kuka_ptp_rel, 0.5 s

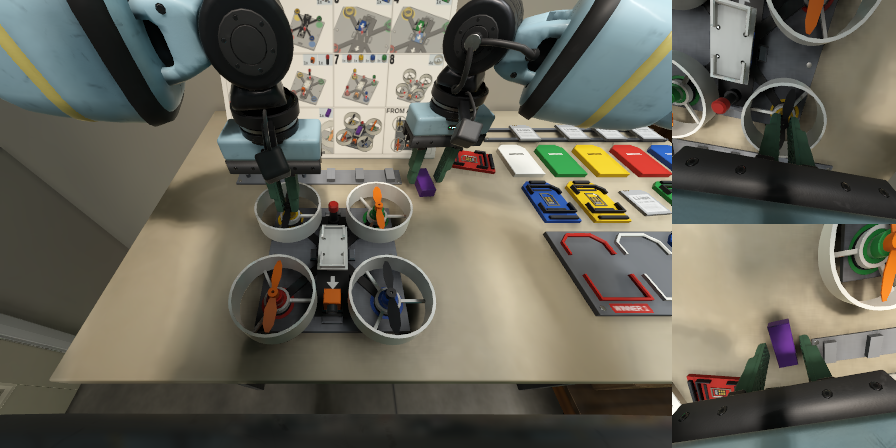R joints 135 33 -91 90 -81 94 -128, 569 -162 27, 0 2 -100, -8 100 2, 40. L joints 144 25 -96 103 107 -88 77, 481 74 48, 0 0 -100, 0 100 0, 11. Torso joints 274. Base. Head 0 52. Camera 229 0 317, 62 0 -79, 0 -100 0

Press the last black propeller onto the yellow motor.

R: PTP_REL {A1 -0.40, A2 0.08, A3 -0.13, A4 0.17, A5 -0.31, A6 -0.33, A7 0.05}
R: GRIP(0.0)
L: PTP_REL {A1 0.08, A2 0.03, A3 -0.04, A4 0.22, A5 0.00, A6 0.03, A7 0.63}
L: GRIP(23.7)
